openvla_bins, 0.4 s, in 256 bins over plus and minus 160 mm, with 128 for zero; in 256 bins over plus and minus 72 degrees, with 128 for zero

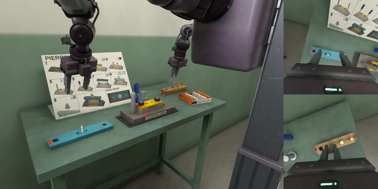R 210 -129 1183, -15 80 59, 92 -10 37, 15. L -238 -24 660, -29 79 54, 68 -23 70, 60. Base. Camera 391, 4 -94 -34

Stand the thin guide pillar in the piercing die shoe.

118 109 88 129 115 124 1 128 128 128 128 128 128 139 128 128 128
